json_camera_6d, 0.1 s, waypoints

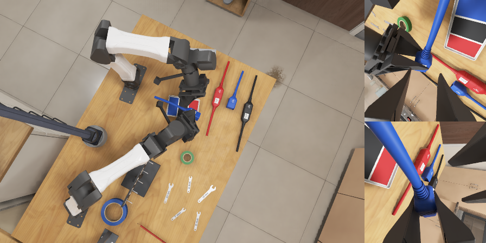R 38 -36 931, 72 -37 59, 35 -54 -77, 27. L 19 -84 890, 24 70 68, 26 -72 65, 45. Camera 1916, 0 -14 -99
{"right": {"position": [0.038, -0.036, 0.931], "rotation": [-0.604, -0.754, 0.258, 0.348, -0.541, -0.766], "gripper": 0.027}, "left": {"position": [0.019, -0.084, 0.890], "rotation": [-0.935, -0.020, 0.354, 0.260, -0.717, 0.646], "gripper": 0.045}}

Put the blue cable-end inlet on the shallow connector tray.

{"right": {"position": [0.038, -0.036, 0.931], "rotation": [-0.605, -0.754, 0.258, 0.347, -0.541, -0.766], "gripper": 0.017}, "left": {"position": [0.049, -0.106, 0.873], "rotation": [-0.969, 0.083, 0.234, 0.095, -0.746, 0.659], "gripper": 0.050}}
